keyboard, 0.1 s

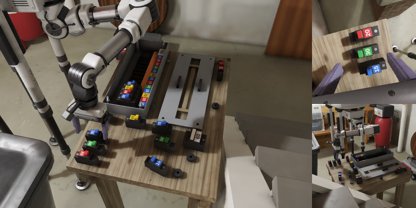R -245 749 551, -6 98 -19, -96 0 26, 90. Base. Camera 856, -3 74 67, 100 4 0

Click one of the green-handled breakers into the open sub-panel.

> a1 f3 s4 k1
